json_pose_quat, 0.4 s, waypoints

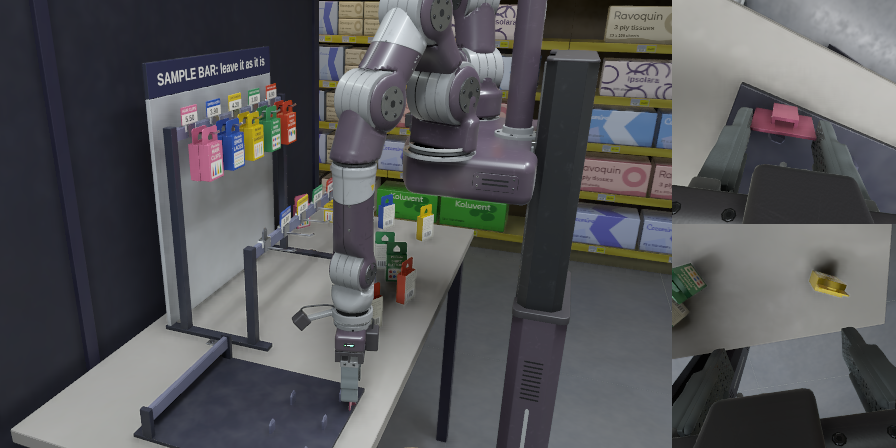R 216 -377 1079, 0 0 -100, -1 -100 0, 94. L 150 393 845, 0 0 -100, -24 97 0, 53. Base. Camera -136 1253 1480, 32 -88 -35, -94 -35 1
{"right": {"position": [0.216, -0.377, 1.079], "rotation": [0.001, 1.000, -0.004, 0.001], "gripper": 0.094}, "left": {"position": [0.150, 0.393, 0.845], "rotation": [0.002, 0.120, -0.993, 0.001], "gripper": 0.053}, "base": [0.000, 0.000, 0.000]}

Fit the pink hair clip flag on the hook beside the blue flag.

{"right": {"position": [0.216, -0.376, 1.079], "rotation": [0.000, 1.000, 0.000, 0.000]}, "left": {"position": [0.150, 0.393, 0.848], "rotation": [0.001, 0.122, -0.992, 0.005], "gripper": 0.043}}
